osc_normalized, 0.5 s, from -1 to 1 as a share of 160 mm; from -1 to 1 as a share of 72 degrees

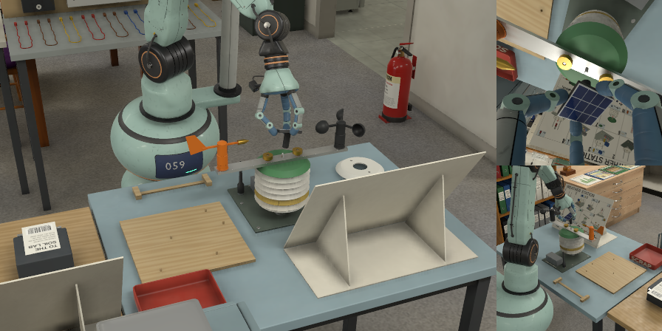R 412 171 246, 40 -3 -92, 12 99 2, 47, tips 0 -25 143, 33 14 146, -32 13 145. Base. Camera 1753 -447 979, -81 32 -49, 37 93 0

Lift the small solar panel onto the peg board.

[0.462, -0.333, 0.006, 0.024, 0.073, -0.492, 0.60, 0.000, -0.007, 0.004, -0.012, 0.008, 0.000, 0.009, 0.007, -0.004, 0.000, 0.000, 0.000]
